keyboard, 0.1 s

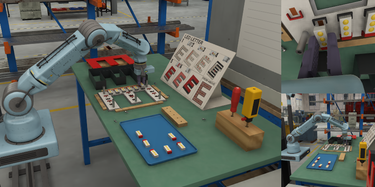R 2 585 1386, 1 100 1, -92 1 -39, 14. Base. Camera 622, 0 42 91, 100 -1 0

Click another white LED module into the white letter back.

> f3 x14
